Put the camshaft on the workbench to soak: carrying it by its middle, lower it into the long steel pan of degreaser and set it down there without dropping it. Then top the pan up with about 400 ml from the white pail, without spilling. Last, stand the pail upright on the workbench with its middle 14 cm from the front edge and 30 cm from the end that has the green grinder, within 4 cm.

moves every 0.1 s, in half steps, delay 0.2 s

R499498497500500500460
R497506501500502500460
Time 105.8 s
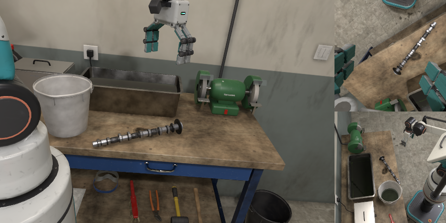C529 R502554429500600500428500570120e417460349

R495520511500504500460
R491542525500506500461
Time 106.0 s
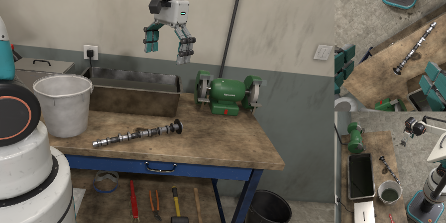C529 R502554429500600500428500570116e417460349

R487566538500508500500
R485580548500512500500
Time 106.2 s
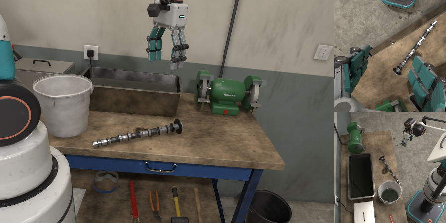C529 R502557431500600500430500571079e419459350

R484586552502512501500
R482588551502512501500
